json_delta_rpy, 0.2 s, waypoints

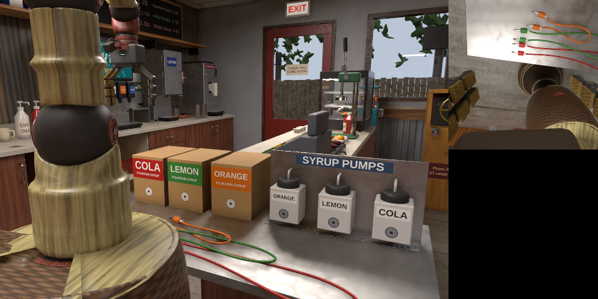R 465 182 1213, 0 0 -100, 0 -100 0, 132. Base. Camera -417 -403 1264, 94 31 -18, 31 -95 -1

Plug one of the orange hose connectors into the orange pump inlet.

{"arm": {"position": {"x": -0.2, "y": -0.1, "z": -24.7}, "rotation": {"roll": 0.1, "pitch": -0.1, "yaw": 0.0}}, "base": {"forward": 0.4, "left": -0.1, "turn_left": 0.0}}
